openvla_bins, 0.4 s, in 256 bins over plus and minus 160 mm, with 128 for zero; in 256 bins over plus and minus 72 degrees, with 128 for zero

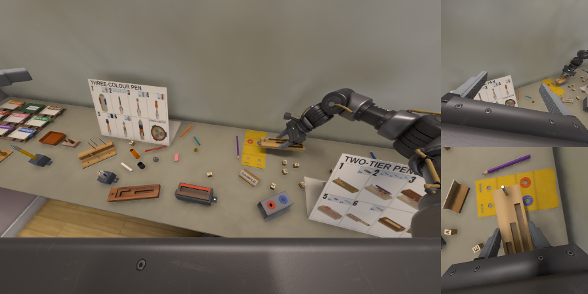R 294 -23 730, -43 49 76, 11 -81 58, 55. L -417 -169 279, 51 -51 69, 78 61 -13, 110. Base. Head 0 54. Camera 659, 0 -59 -81

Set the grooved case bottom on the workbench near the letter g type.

55 137 117 127 124 121 110 128 128 128 128 128 128 255 128 128 128 128 128
